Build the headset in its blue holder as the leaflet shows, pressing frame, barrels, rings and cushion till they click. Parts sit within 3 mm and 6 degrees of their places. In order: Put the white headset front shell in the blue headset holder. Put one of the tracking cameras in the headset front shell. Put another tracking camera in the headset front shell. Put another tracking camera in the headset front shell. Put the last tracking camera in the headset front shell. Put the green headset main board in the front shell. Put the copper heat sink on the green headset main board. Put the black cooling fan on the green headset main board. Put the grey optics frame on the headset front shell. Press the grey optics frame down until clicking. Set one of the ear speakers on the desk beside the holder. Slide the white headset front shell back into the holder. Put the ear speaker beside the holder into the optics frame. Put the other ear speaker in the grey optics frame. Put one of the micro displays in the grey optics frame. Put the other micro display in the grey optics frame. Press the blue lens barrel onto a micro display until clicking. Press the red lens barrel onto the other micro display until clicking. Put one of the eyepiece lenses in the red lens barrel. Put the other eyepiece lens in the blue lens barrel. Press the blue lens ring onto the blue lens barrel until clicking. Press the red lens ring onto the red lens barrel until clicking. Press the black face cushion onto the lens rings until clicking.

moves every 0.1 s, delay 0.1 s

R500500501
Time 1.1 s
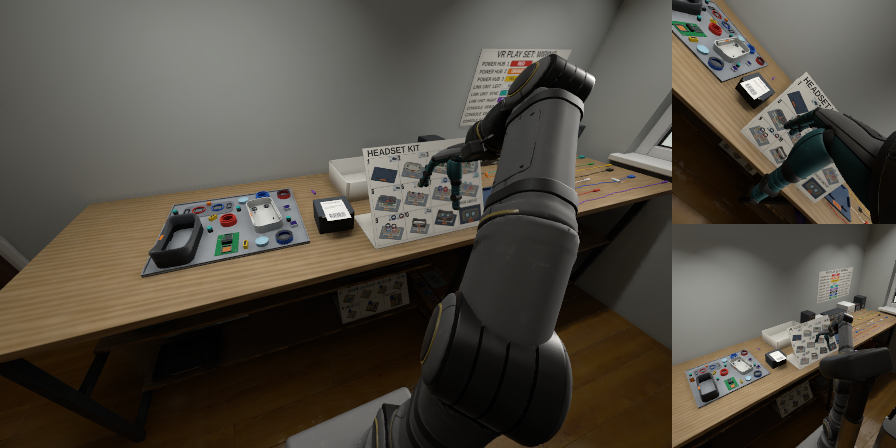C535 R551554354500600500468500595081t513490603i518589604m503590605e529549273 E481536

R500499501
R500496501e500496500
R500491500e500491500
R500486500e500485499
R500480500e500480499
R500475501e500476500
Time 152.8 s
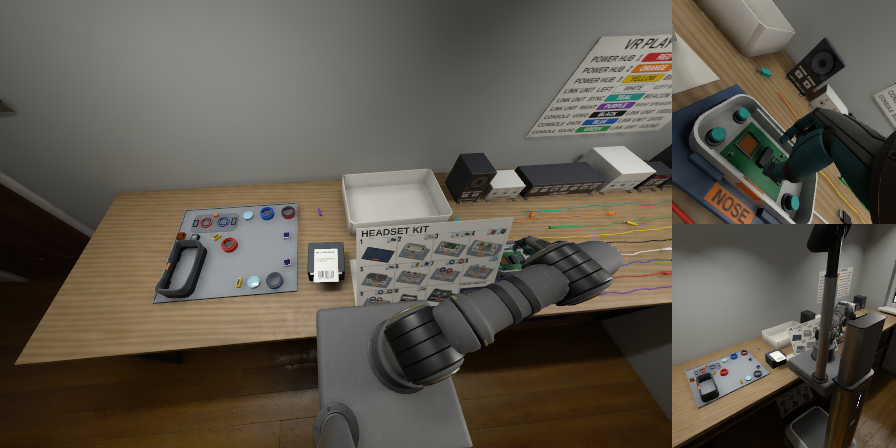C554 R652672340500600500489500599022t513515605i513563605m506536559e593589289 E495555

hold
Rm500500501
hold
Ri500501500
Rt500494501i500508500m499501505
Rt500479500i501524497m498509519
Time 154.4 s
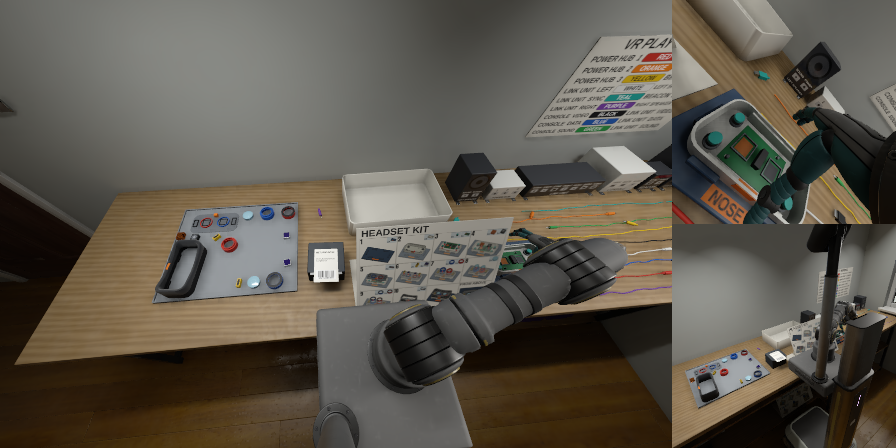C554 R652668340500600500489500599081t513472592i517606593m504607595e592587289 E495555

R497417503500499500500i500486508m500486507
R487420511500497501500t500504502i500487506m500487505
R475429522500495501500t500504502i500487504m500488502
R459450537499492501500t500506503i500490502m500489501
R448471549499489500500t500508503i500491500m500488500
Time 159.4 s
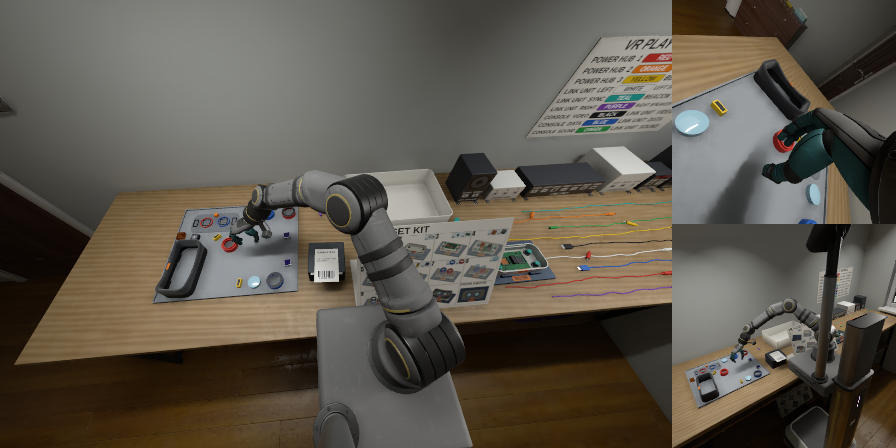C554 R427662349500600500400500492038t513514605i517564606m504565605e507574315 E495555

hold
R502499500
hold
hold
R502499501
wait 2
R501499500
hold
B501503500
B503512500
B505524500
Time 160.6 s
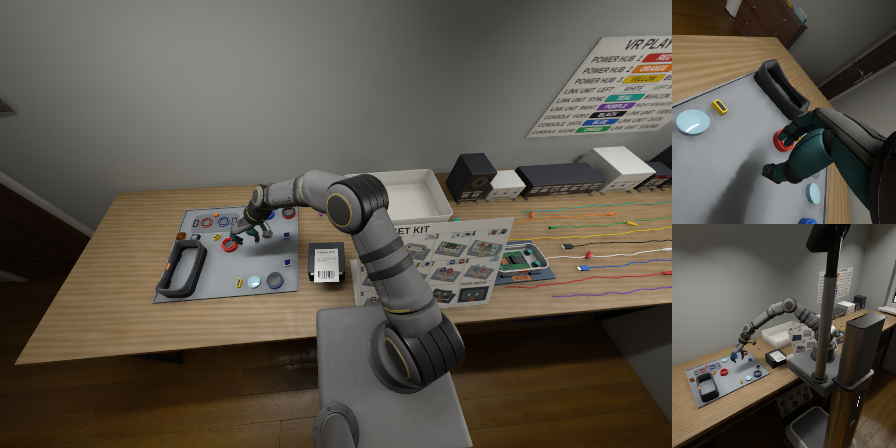C554 R427662349500600500400500492038t513514605i517564606m504565605e507574315 E495555

B508537500
B510547501
B512555501
B514560500
B514562500
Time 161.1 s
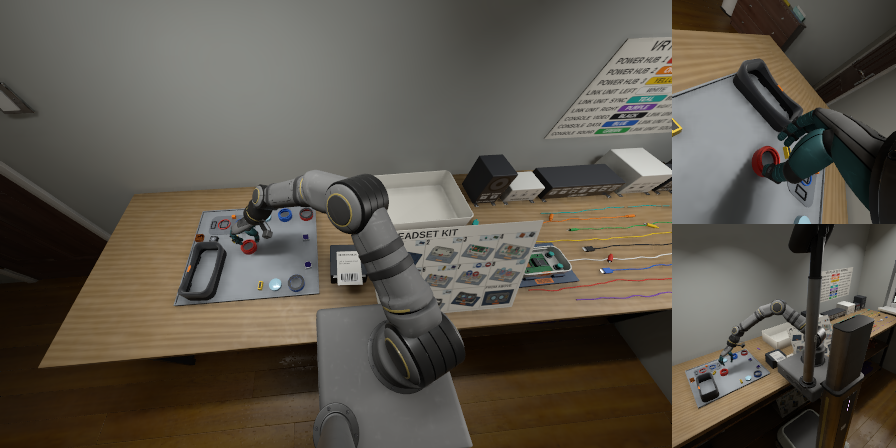C554 R427662349500600500400500492038t513514605i517564606m504565605e507574315 E495555

B514561501
B513557501
B511550500
B509541500
B507530500
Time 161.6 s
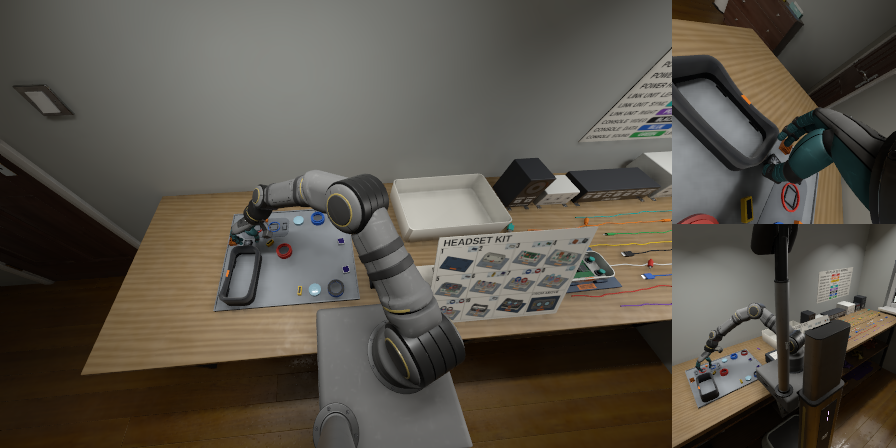C554 R428662349500600500400500492038t513514605i517564606m504565605e508574315 E495555

B504517500
hold
hold
hold
hold
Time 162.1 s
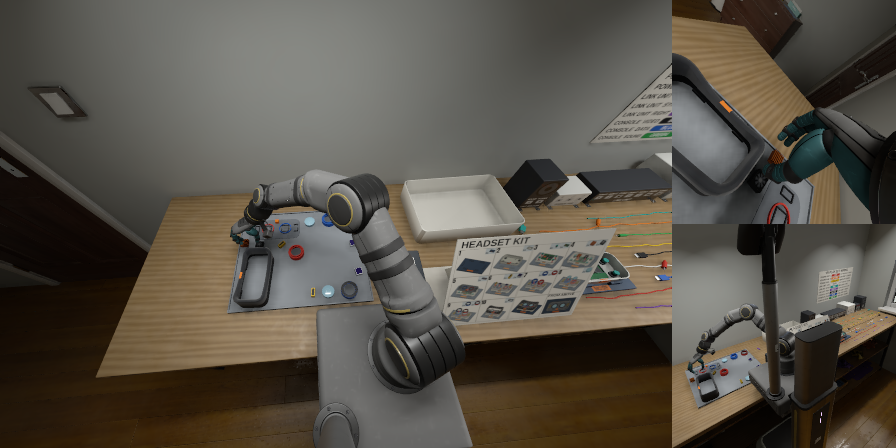C554 R427662349500600500400500492038t513514605i517564606m504565605e508574315 E495555

R491511508
R483522515
R475532521500501500500
R473535523
R476532520
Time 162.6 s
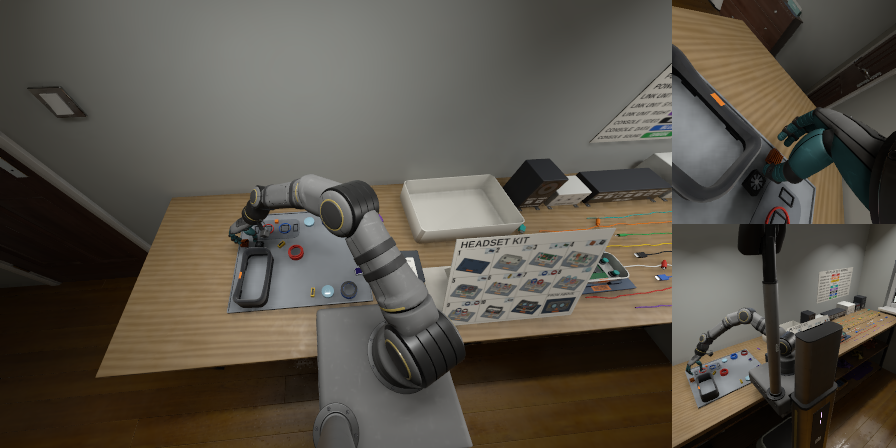C554 R423667353500600500400500492038t513514605i517564606m504565605e503581317 E495555

R482525515
R488517510
R493510506
hold
R499502502
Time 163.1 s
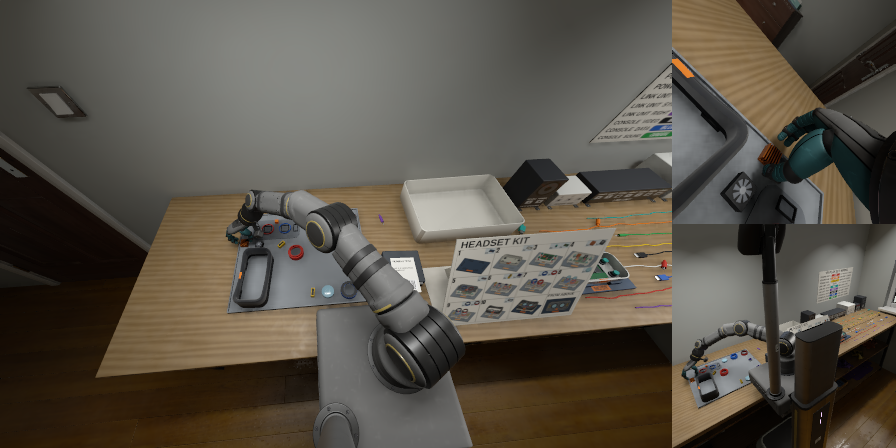C554 R416676359500600500400500493038t513514605i517564606m504565605e496597318 E495555

hold
hold
hold
hold
R500507501
R499514501500499500500
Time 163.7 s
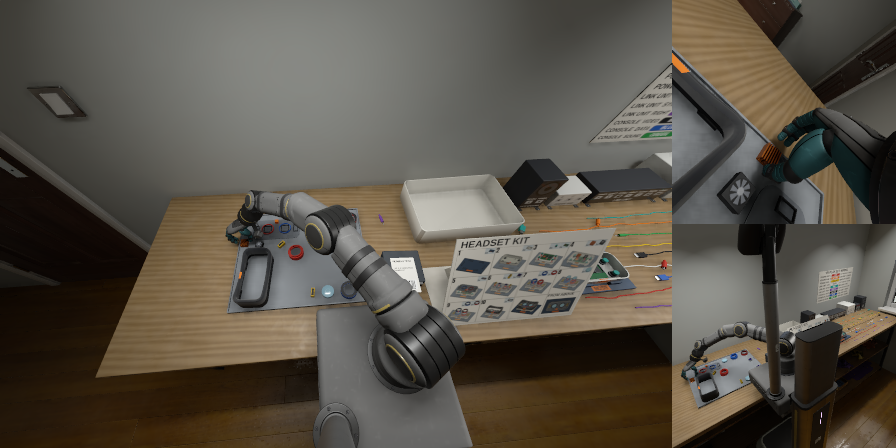C554 R415677359500600500400500493038t513514605i517564606m504565605e496598318 E495555

R499515501
hold
hold
hold
hold
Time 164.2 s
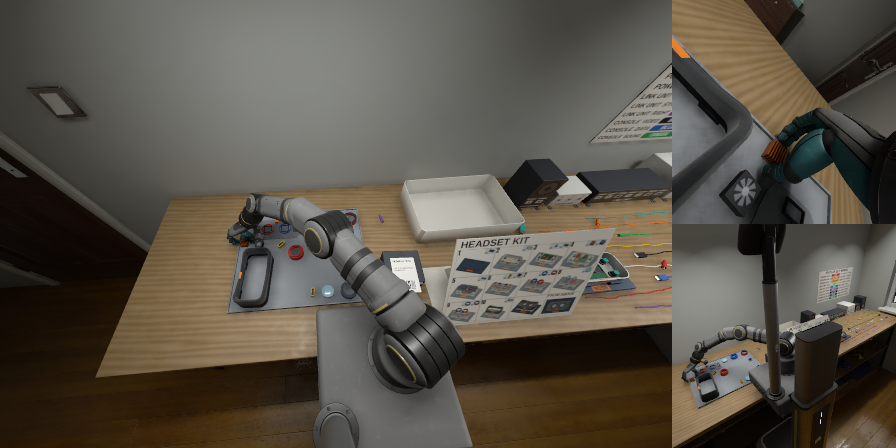C554 R415681359500600500400500492038t513514605i517564606m504565605e495603318 E495555

hold
Rt500505500i500494500m500495500
hold
Rt500505500i500494500m500495500
Rt500505500i500499500m500495500
Rt500505500m500495500
Rt500505500m500495500
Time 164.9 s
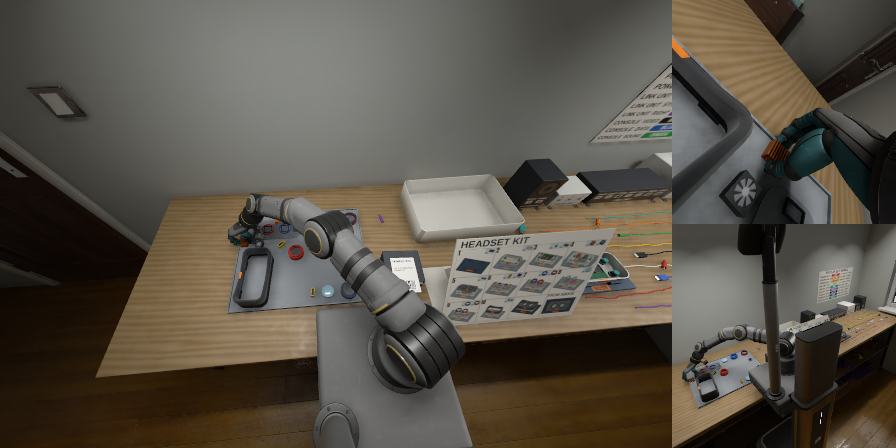C554 R415681359500600500400500492027t513519605i517559606m504559605e495603318 E495555

Rt500501500i500498500m500499500
Rt500507498i500494499m500498499
Rt501513496i500490498m500496498
Rt501517495i500489497m500494498
Rt501515495m500494498
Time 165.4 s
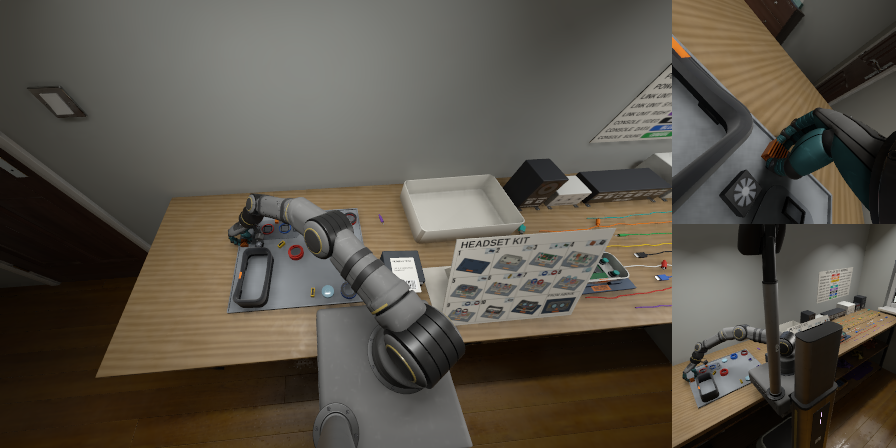C554 R415681359500600500400500492022t513523604i518557605m504557605e495603318 E495555

Rt501516495i500489497m500493498
hold
Ri499489497
hold
hold
R501493500
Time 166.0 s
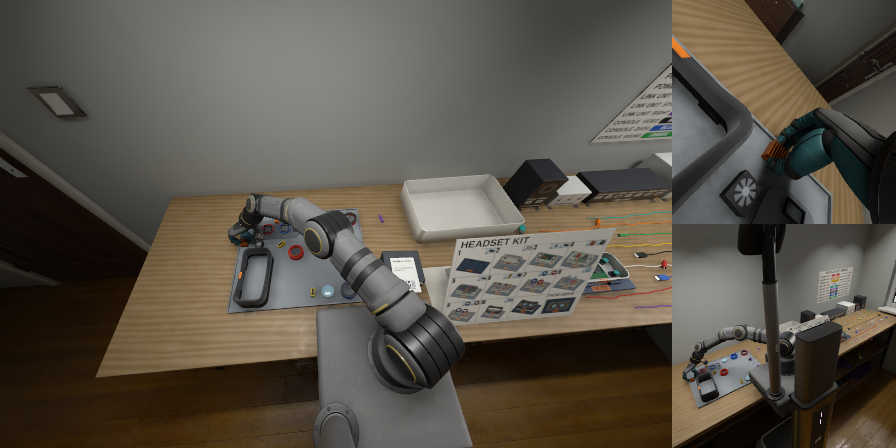C554 R415681359500600500400500492021t513523604i517556605m503557605e495603318 E495555

R501484500
R504469497
R509456494
R517449488
R524448483
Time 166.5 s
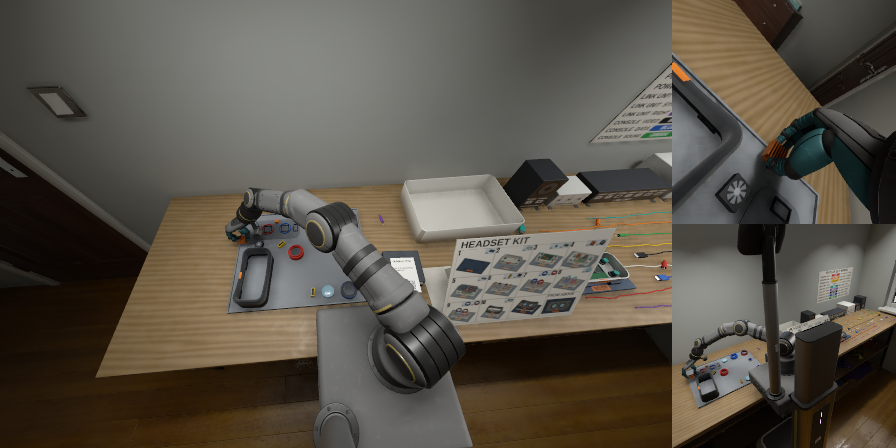C554 R416672358500600500400500492021t513523604i517556605m503556605e496596318 E495555

R530451478
R531456477
R524468481
R515481489
hold
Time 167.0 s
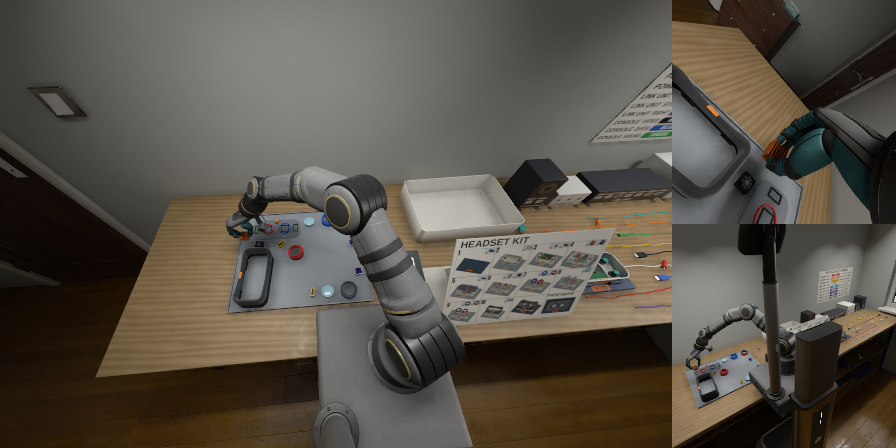C554 R425656351500600501400500492021t513523604i517556605m503556605e506574314 E495555

hold
hold
hold
hold
B498493500
B495480499
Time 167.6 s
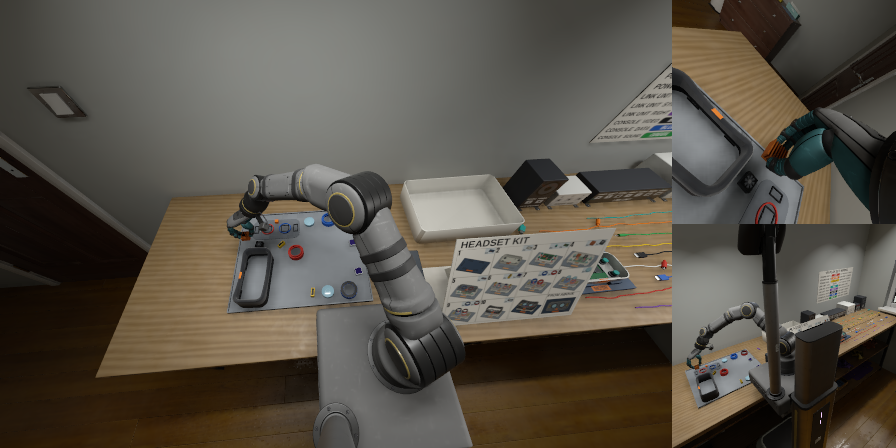C554 R427654350500600500400500492021t513523604i517556605m503556605e508571313 E495555

B491467499
B488455498
B486447498
B484442498
B484441498
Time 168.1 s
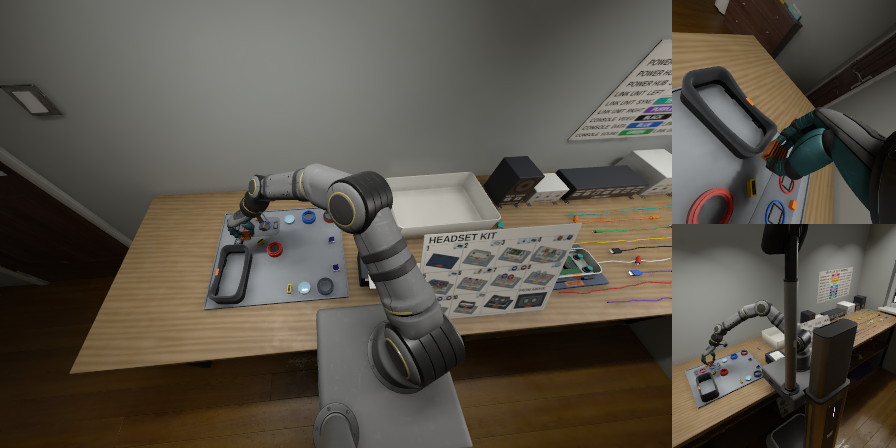C554 R427654350500600500400500492021t513523604i517556605m503556605e505571314 E495555

B485444498
R500500500 B486450498
B489460499
B493472499
B496486499
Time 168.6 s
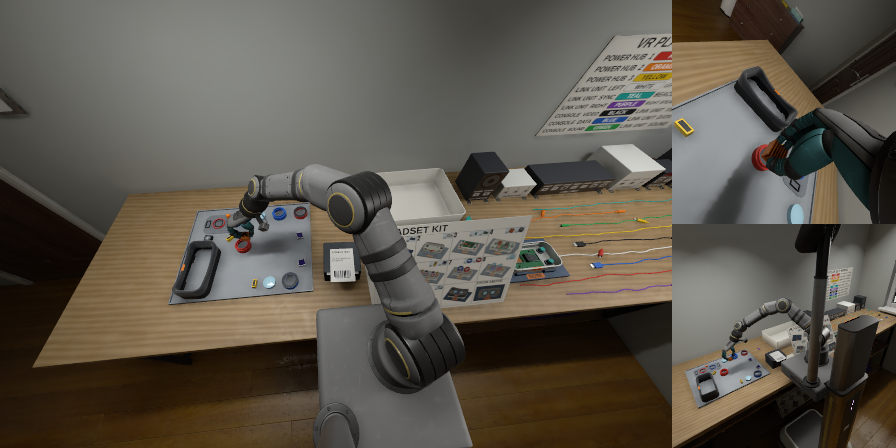C554 R426654350500600500400500492021t513523604i517556605m503556605e505571314 E495555

hold
hold
hold
hold
hold
